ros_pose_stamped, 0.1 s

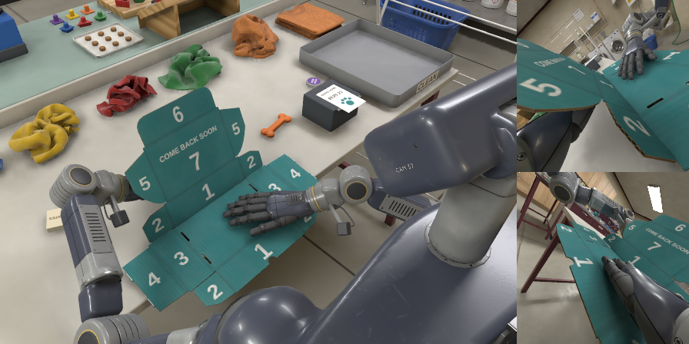R 422 -21 752, 22 35 -91, 46 78 42, 31, tips 57 103 75, 27 144 97, 5 156 99, -17 148 94, -40 125 83. L 579 145 806, 3 -30 -95, -9 95 -30, 29, tips 51 -104 76, 26 -143 97, 4 -153 102, -18 -145 97, -40 -123 85. Base. Camera -89 343 1555, 60 -40 -69, -56 -83 0
right_pose: {position: {x: 0.4221, y: -0.0209, z: 0.7521}, orientation: {x: 0.257, y: 0.943, z: 0.204, w: 0.062}}
right_gripper: {position: 0.0315}
right_thumb: {thumb_x: 0.0571, thumb_y: 0.1032, thumb_z: 0.0745}
right_index: {index_x: 0.0273, index_y: 0.1436, index_z: 0.0966}
right_middle: {middle_x: 0.0054, middle_y: 0.1558, middle_z: 0.0986}
right_ring: {ring_x: -0.0170, ring_y: 0.1481, ring_z: 0.0936}
right_little: {little_x: -0.0397, little_y: 0.1247, little_z: 0.0831}
left_pose: {position: {x: 0.5786, y: 0.1446, z: 0.8062}, orientation: {x: -0.049, y: 0.987, z: -0.154, w: 0.010}}
left_gripper: {position: 0.0288}
left_thumb: {thumb_x: 0.0515, thumb_y: -0.1044, thumb_z: 0.0759}
left_index: {index_x: 0.0265, index_y: -0.1430, index_z: 0.0971}
left_middle: {middle_x: 0.0040, middle_y: -0.1533, middle_z: 0.1018}
left_ring: {ring_x: -0.0178, ring_y: -0.1452, ring_z: 0.0974}
left_little: {little_x: -0.0399, little_y: -0.1225, little_z: 0.0853}
base: {forward: 0.0000, left: 0.0000, turn_left: 0.000}

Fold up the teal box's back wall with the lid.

right_pose: {position: {x: 0.4217, y: -0.0222, z: 0.7438}, orientation: {x: 0.258, y: 0.948, z: 0.182, w: 0.049}}
right_gripper: {position: 0.0270}
right_thumb: {thumb_x: 0.0553, thumb_y: 0.1036, thumb_z: 0.0747}
right_index: {index_x: 0.0268, index_y: 0.1408, index_z: 0.0993}
right_middle: {middle_x: 0.0053, middle_y: 0.1499, middle_z: 0.1055}
right_ring: {ring_x: -0.0180, ring_y: 0.1423, ring_z: 0.1004}
right_little: {little_x: -0.0408, little_y: 0.1237, little_z: 0.0851}
left_pose: {position: {x: 0.5512, y: 0.1396, z: 0.8113}, orientation: {x: -0.032, y: 0.992, z: -0.124, w: 0.004}}
left_gripper: {position: 0.0294}
left_thumb: {thumb_x: 0.0565, thumb_y: -0.1044, thumb_z: 0.0739}
left_index: {index_x: 0.0273, index_y: -0.1425, index_z: 0.0976}
left_middle: {middle_x: 0.0040, middle_y: -0.1535, middle_z: 0.1017}
left_ring: {ring_x: -0.0178, ring_y: -0.1455, ring_z: 0.0966}
left_little: {little_x: -0.0400, little_y: -0.1225, little_z: 0.0852}
base: {forward: 0.0000, left: -0.0002, turn_left: 0.000}
